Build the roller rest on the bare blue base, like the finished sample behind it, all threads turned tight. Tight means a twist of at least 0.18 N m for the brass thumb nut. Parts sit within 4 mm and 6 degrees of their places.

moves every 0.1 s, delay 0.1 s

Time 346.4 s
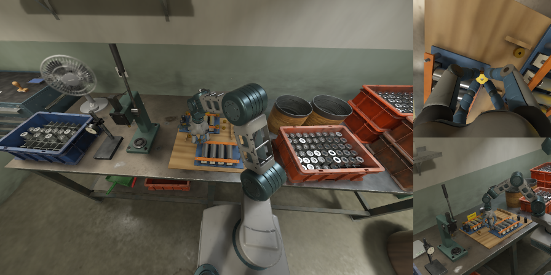C551 R487661378500600500550500587019t500481657i519500657m500519657r481500657e524559328 E504550

R501499500500518500500
R501499500500519500500
R501499500500515500500
R500499500500509500500
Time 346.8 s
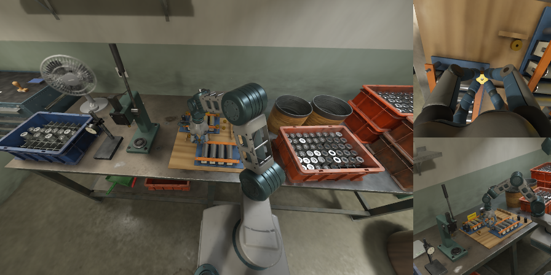C551 R487661378500600500569500573017t500482657i518500657m500518657r482500656e524559327 E504550

R500499500500505500500
hold
hold
R501498500t500515492i477500486m500477486r523500487
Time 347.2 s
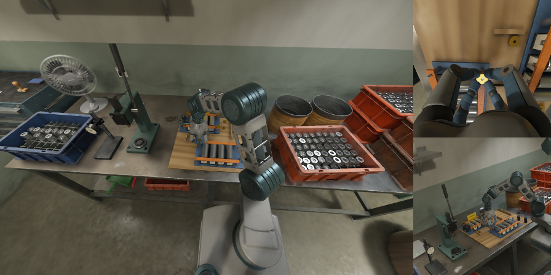C551 R487661378500600500574500567018t500482657i518500657m500518657r482500656e523559327 E504550

Rt500505497i492500496m500492496r508500496
Rt500499500i501500500m500501500r499500500
Rt500497500i503500500m500503500r497500500
Rt500496500i504500500m500504500r496500500
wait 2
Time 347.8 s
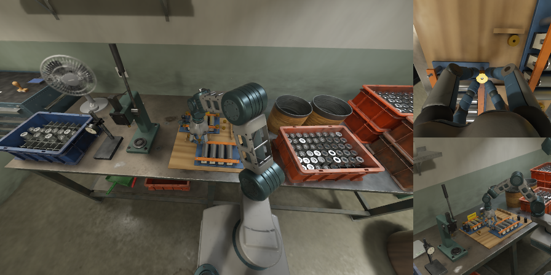C551 R488661378500600500575500566024t500478657i522500657m500521657r479500657e523559327 E504550

R499500500500487500500t500499500i502500500m500502500r498500500
R499500500500475500500t500499500m500502500
R500500500500470500500t500498500r498500500
R500500500500472500500i501500500
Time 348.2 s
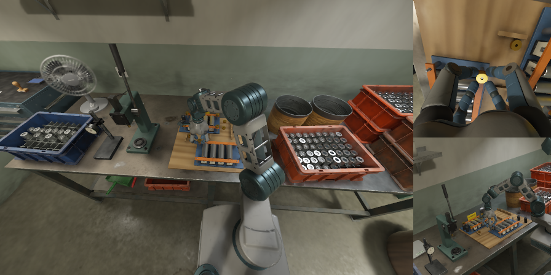C551 R487661378500600500562500579029t500476657i524500657m500524657r476500657e524559327 E504550

R500500500500482500500
hold
Rm500501500
hold
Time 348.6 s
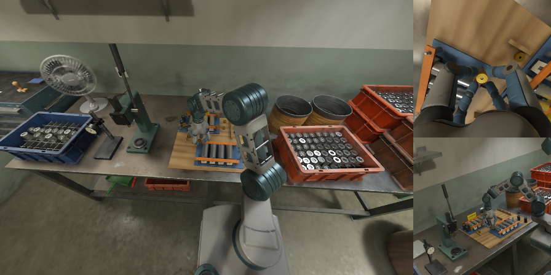C551 R487661378500600500538500592032t500474657i525500657m500525657r475500657e524559327 E504550

Rt500504500i495500500m500496500r503500500
R500501500
hold
R500501500t500504500i495500500m500496500r503500500
Rt500499501i501500500m500496501r503500501
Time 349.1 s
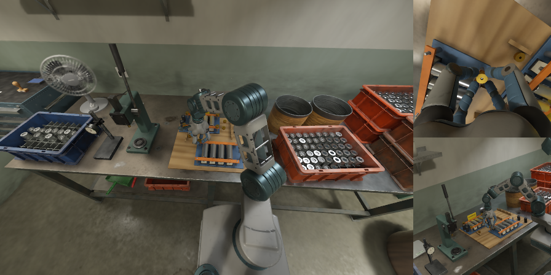C551 R487661378500600500539500592024t500478657i521500658m500521657r478500657e524559328 E504550

Ri501500500m500501500r504500501
Rt500505498i492500496m500493497r506500497
R500501500500501500500t500515493i477500488m500479488r519500489
R500501500500507500500t500522488i467500480m500469481r529500481
R500500500500514500500t500516491i474500485m500476486r523500486
